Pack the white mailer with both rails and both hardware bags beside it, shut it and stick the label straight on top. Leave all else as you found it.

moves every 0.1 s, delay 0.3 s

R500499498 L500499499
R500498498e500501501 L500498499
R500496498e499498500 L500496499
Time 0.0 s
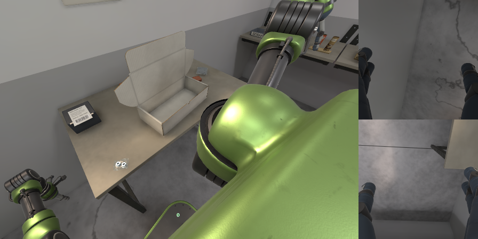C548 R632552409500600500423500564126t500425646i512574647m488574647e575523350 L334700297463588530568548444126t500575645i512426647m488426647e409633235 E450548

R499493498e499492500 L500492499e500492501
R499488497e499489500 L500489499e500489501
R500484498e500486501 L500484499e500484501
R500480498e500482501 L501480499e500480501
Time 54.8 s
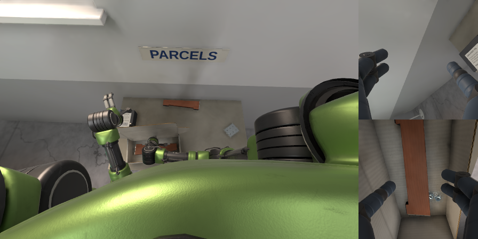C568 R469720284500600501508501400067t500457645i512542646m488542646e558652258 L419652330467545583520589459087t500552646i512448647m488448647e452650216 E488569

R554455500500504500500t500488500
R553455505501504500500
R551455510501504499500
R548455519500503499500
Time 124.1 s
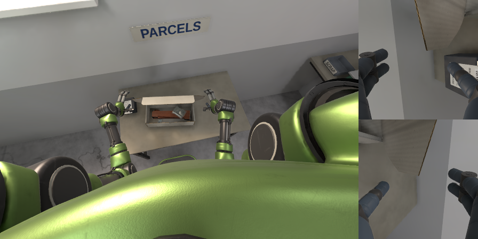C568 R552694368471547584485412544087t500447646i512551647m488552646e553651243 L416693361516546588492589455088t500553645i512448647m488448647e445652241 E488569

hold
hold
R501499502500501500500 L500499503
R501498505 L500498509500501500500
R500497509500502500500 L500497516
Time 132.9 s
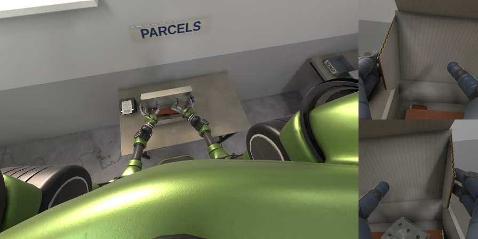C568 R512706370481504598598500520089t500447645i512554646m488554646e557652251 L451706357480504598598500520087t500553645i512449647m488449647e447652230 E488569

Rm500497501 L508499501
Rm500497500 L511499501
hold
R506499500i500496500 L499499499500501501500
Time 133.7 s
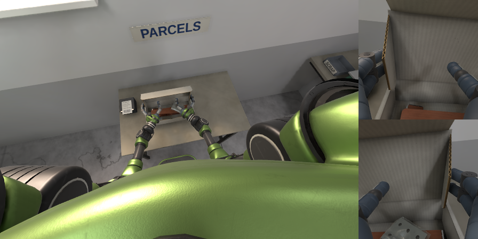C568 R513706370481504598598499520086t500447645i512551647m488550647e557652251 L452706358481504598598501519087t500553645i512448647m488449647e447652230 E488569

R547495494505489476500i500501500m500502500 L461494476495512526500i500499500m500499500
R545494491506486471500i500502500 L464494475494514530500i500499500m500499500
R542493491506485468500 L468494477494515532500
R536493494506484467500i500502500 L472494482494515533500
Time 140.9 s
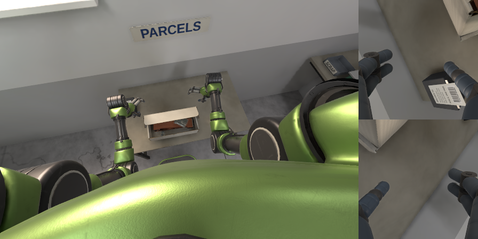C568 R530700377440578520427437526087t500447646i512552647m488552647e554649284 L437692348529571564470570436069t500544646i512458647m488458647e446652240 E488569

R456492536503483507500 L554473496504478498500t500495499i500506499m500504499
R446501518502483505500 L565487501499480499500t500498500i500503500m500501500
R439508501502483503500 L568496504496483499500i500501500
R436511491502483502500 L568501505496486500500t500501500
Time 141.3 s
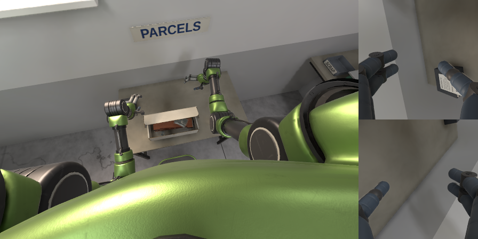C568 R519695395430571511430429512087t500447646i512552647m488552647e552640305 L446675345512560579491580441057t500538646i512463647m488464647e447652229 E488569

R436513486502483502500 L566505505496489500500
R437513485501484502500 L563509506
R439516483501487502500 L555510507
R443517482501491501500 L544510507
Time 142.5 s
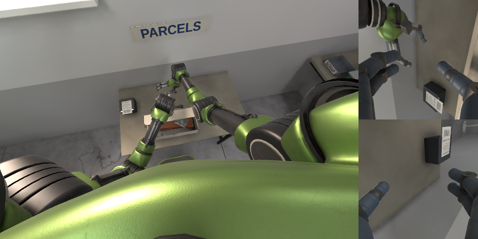C568 R473707385427567488434426487087t500447646i512552647m488552647e533632312 L486679350496564576504577436056t500537645i512464647m488464647e452652244 E488569

R504503481499500498500 L505499482499500500500
R507507468498501497500 L508499473
R510509459498501497500 L509499468498500500500
R510511456 L508504469
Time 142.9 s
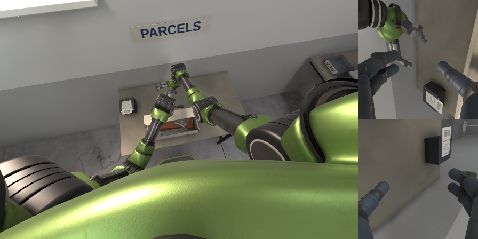C568 R473707383427568488433426487087t500447646i512552647m488552647e534634309 L487679348496565576504576436056t500537645i512464647m488464647e451652242 E488569

R510513458499500499500 L506509473498501500500
R508515462 L505516475498500500500
R507517465 L505519475498500499500
R505516471 L505521474498500499500
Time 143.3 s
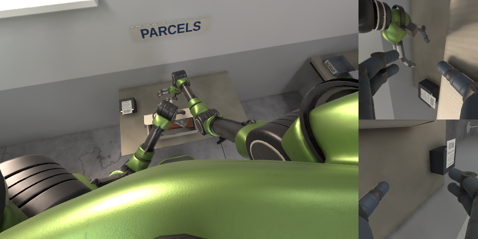C568 R476711370429570488431428489087t500447646i512552647m488552647e538642297 L489680338496566575503575434056t500537645i512464647m488464647e448652237 E488569

R504513477 L504520475498500500500t500506501
R503507486 L502516481t500510502
Lt500516503
Lt500521503
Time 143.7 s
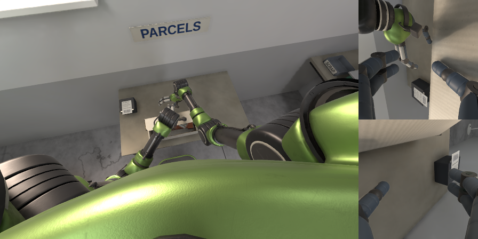C568 R478717360429570487431428489087t500447646i512552647m488552647e541646288 L491685331496567574504574433045t500526643i512464647m488464647e445652232 E488569

Lt500525503
R500500500 Lt500528503
Lt500531503
Lt500533502
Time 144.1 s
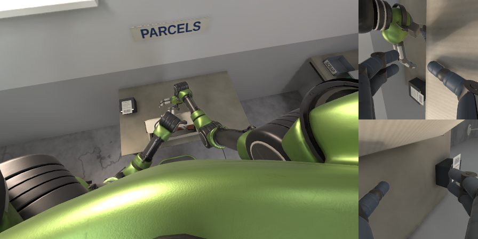C568 R479717359429569487431428489087t500447646i512552647m488552647e542647287 L492686329496567574504574433042t500523643i512464647m488464647e443652231 E488569

Lt500533501
Lt500527500
hold
Lt500505500
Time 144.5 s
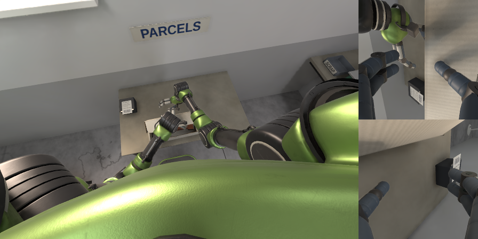C568 R479717359429569487431428489087t500447646i512552647m488552647e541647288 L491687328496568573504573432064t500545646i512464647m488464647e443652231 E488569

Lt500497500
Lt500492501
Lt500489501
Lt500488500
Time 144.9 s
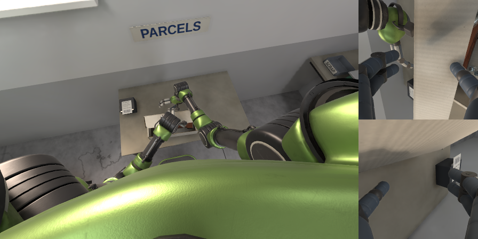C568 R479717358429570487431428489087t500447646i512552647m488552647e542647287 L491688328496568573504573432075t500556645i512464647m488464647e443652230 E488569

Lt500489500
Lt500490499
Lt500492500
Lt500493500
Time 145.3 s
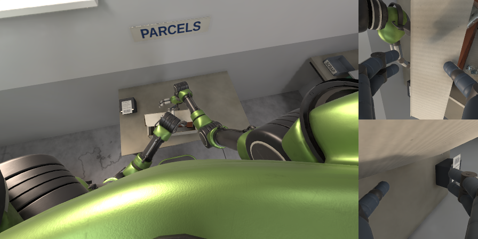C568 R479717358429569487431428489087t500447646i512552647m488552647e541647287 L491688328496568573504573432063t500544646i512464647m488464647e443652230 E488569

hold
hold
hold
Lt500501500
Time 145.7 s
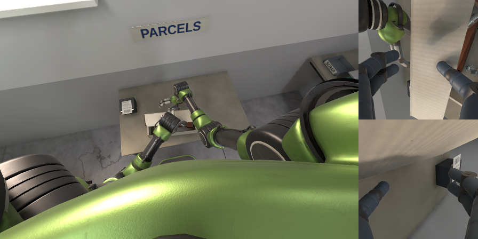C568 R479717358429570487431428489087t500447646i512552647m488552647e541647287 L491688328496568573504573432054t500535645i512464647m488464647e443652230 E488569

hold
Lt500502500
Lt500503500
hold
Lt500504500
R502497500 L500497500
R507492503 L498489501
R515484508 L494479503500501500500t500504501
R525476513500501500500 L488469505
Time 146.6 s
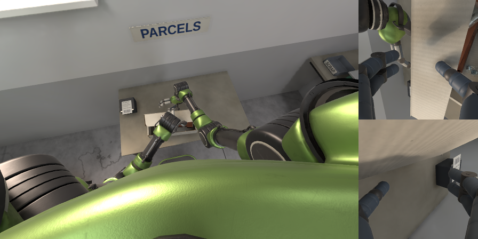C568 R479717358429570487431428489087t500447646i512552647m488552647e542647287 L491688328496568573504573432054t500535645i512464647m488464647e443652230 E488569

R535471515500504501500 L479465507501503500500t500509500i500494500m500495500
R545471515500509502500 L464470507503507500500t500518499i500486500m500486500
R553475512501514503500 L450478506504512500500t500515500i500484500m500485500
R559478509501518503500 L439485505505515500500t500509500
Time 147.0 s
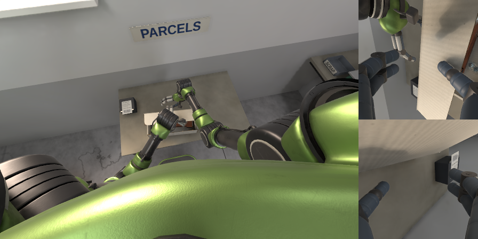C568 R486711362429569488431428490087t500447646i512552647m488552647e544647287 L488679330497568573503573432059t500540646i512464647m488463647e444652231 E488569

R562480507501521504500 L435489506506516499500t500502500
R563482507501522504500 L433494507508516499500
R563483507501523505500 L434500509509516499500
R562484505502524506500 L434507510510516498500
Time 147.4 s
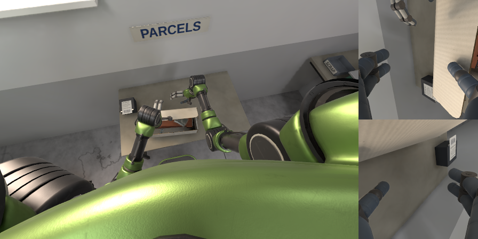C568 R505703367426567503433425503087t500447646i512552647m488552647e551650281 L470673332510565576493576436088t500554645i512449647m488449647e444652223 E488569

R558485501503524508500 L436514512511515498500
R549488494505524510500 L439523512512514497500
R539491489507523513500 L446532511513512496500
R530494484508523514500 L459544508513509496500
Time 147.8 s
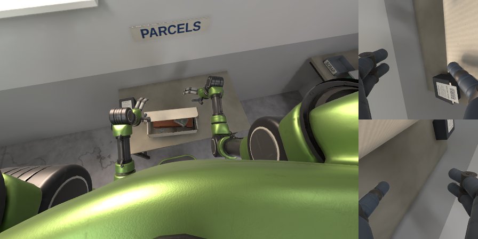C568 R526697369425561525442421519087t500447646i512552647m488552647e555651273 L448674336526556579484583446088t500553645i512448647m488448647e450651219 E488569

R523495483508521514500 L472550506511506496500
R517496485507517512500 L485546503509503497500
R512497489506513509500 L492534502506501498500
R507499493 L497519501
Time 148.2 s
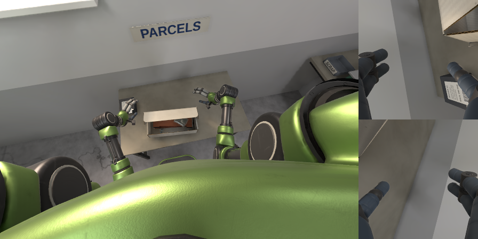C568 R538694366426547549461412525087t500447646i512552647m488552647e555652258 L433687340539542582482591461088t500553645i512448647m488448647e453652224 E488569

hold
hold
L501500499
hold
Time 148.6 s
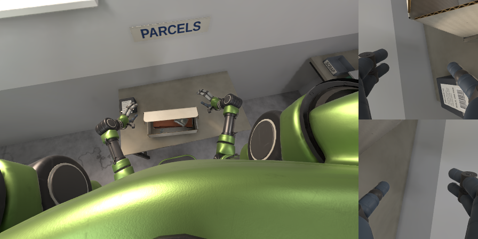C568 R541694364429538559471408524087t500447646i512552647m488552647e553652252 L431695341541537583484593467088t500553645i512448647m488448647e453652225 E488569

R500499499
B494503496
B482508486
B468514476
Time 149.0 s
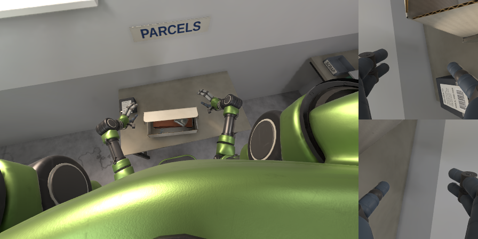C568 R541694364429538559471408524087t500447646i512552647m488552647e553652251 L431696341541537583484593466088t500553645i512448647m488448647e453652225 E488569

B462517471
B464516474
B477510483
hold
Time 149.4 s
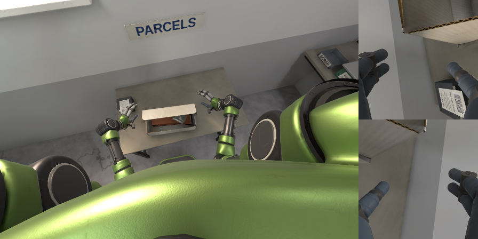C569 R541694362429538559471408525087t500447646i512552647m488552647e553652248 L431696339541538583483593466088t500553645i512448647m488448647e453651221 E488569

hold
R502507513
hold
hold
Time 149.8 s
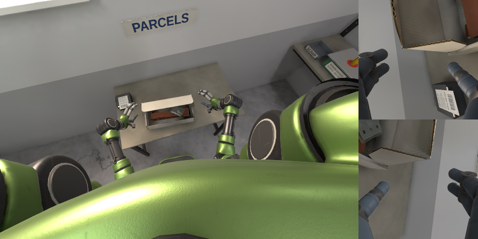C568 R541693366429538560471407524087t500447646i512552647m488552647e554652256 L431695343541537584484593467088t500553645i512448647m488448647e453652229 E488569

hold
hold
hold
hold
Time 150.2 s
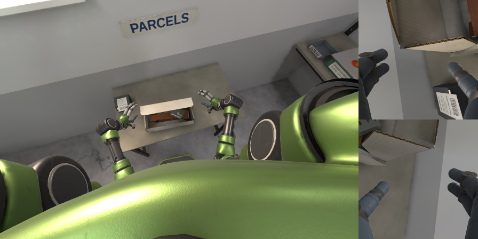C568 R541694363429538559471408524087t500447646i512552647m488552647e553652250 L431695340541538583484593466088t500553645i512448647m488448647e453652223 E488569

hold
hold
hold
R488502493 L506500497
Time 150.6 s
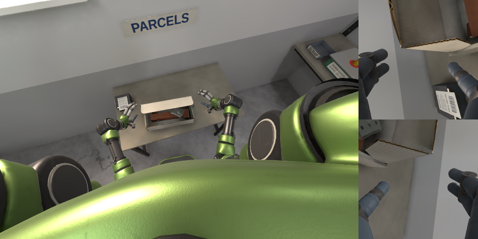C568 R541694364429538559471408524087t500447646i512552647m488552647e554652252 L431696341541537583484593466088t500553645i512448647m488448647e453652225 E488569

R475506489 L512502498
R463511487501501501500 L519505500500501500500
R460513487 L523507502
R465512490 L524509503
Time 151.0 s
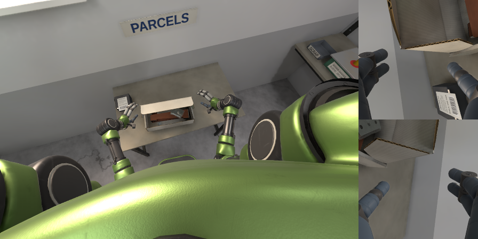C568 R538695363429538559471408524087t500447646i512552647m488552647e553652250 L432696341541538583484593466088t500553645i512448647m488448647e453652224 E488569

R473510491 L523509503501500500500
R484510490501500501500 L517510496502500499500
R493512486502500502500t500499500 L512511489503500499500
R501513480 L507513481
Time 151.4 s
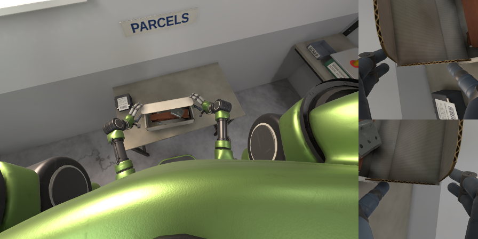C568 R526699359430537560471407524087t500447646i512552647m488552647e554651244 L440699342541538583483593466088t500553645i512448647m488448647e453651222 E488569

R504513477501500502500 L506514476
R506513476 L504513476
R506511480500500500500 L502511479i500501500
R510507487 L495507485499500500500
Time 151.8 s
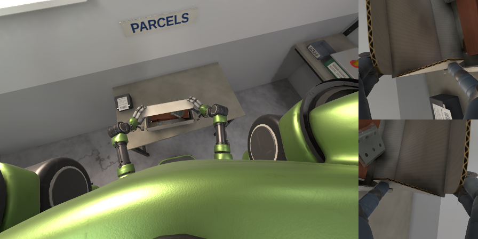C568 R525703354429535561473406523089t500446646i512553647m488552647e554651239 L443703337541535584484594469089t500553645i512447647m488448647e454650217 E488569

R513504495 L488503490t500499501
R511501500t500501500 L481496493i500502500
Ri500498499m500499500 L477488493t500495500i500501500m500501500
R502500500 L478473493497496501500t500489500i500499500m500499500
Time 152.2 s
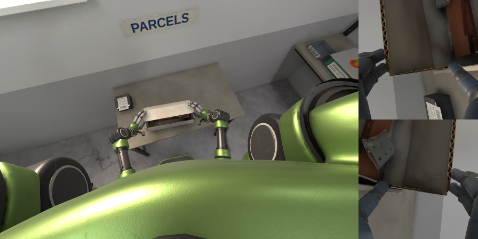C568 R528706349429535561473406522090t500446646i512553647m488553647e552650236 L442706332541536584484593468090t500554645i512447647m488447647e457649215 E488569

L483459493492492503500i500499500m500499500
L493445496487487505500t500489500
Ri500497500 L505438500484483506500t500499500i500504500m500504500
Rm500498500 L526446507483480505500t500491499i500512500m500512500
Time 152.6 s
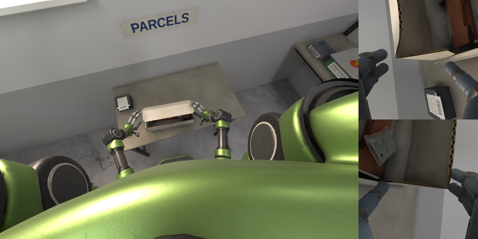C568 R529706349429535561473406523089t500447646i512553646m488553647e552650236 L435699329538539584484592464081t500545646i512447647m488447647e459649214 E488569

Ri500497501m500499500 L545461513485479504500t500496500i500507500m500507500
L559479518488479502500i500512500m500512500
L566491521491480501500t500494499i500504500m500504500
Ri500496501 L569498521492482501500t500485497i500512499m500512499
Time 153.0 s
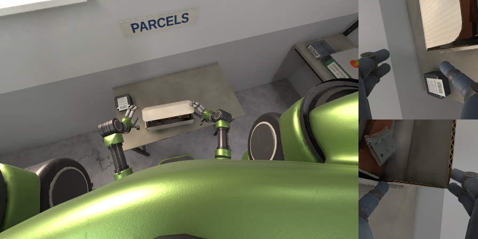C568 R529706350429535561473406523089t500447646i512553646m488552647e552650237 L441681331518557580489582444065t500537645i512455647m488455647e452650214 E488569

L570502519494485500500t500501500i500505500m500505500
L568506516496490500500
L563509513497494500500
L552510510
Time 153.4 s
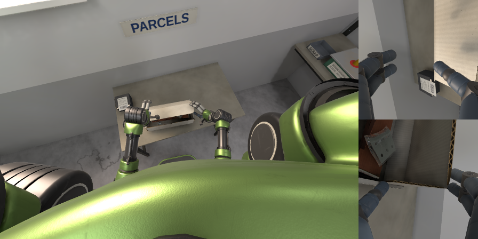C568 R529706349429535561473406523088t500447646i512553647m488552647e552650236 L463680338499565576500576435047t500528644i512464646m488464646e445652226 E488569

L539508507
L523505503
Ri500495500 L511502501
hold
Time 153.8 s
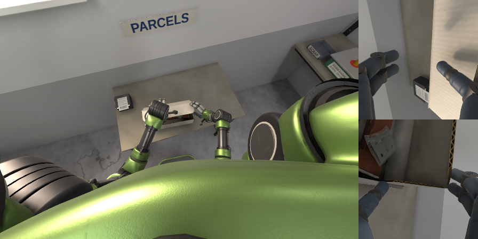C568 R529706349429535561473406523089t500447646i512553647m488552647e552650236 L481683342494567574504574433056t500537646i512464647m488464647e447652237 E488569

hold
hold
L499506499499500499500
R502499500 L499512499497500499500
R508494501 L499517499496500500500
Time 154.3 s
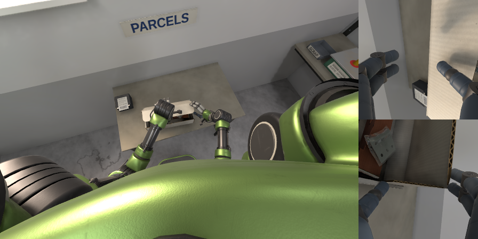C568 R529706349429535561473406522088t500447646i512552646m488552647e552650236 L484683343495567574504574433056t500537646i512464647m488464647e448652239 E488569

R516488505499499499500i500495500 L499517499496501500500
R520480515498497497500i500498500 L499512499
R518475527497493495500i500502500 L499507499t500502500
R509474543494488492500i500503500
